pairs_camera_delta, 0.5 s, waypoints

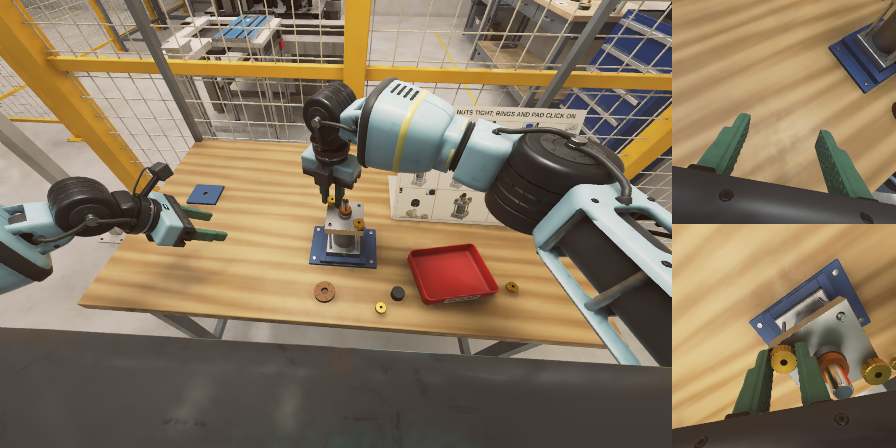R -9 -55 571, 0 62 78, 90 35 -28, 23. L -272 4 550, 48 14 87, 66 58 -47, 64. Base. Camera 559, 0 -62 -78

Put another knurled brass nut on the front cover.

R: rotation rx=+0.0 ry=+38.6 rz=+48.8 grip=-22 | L: position x=+0 y=+0 z=+0
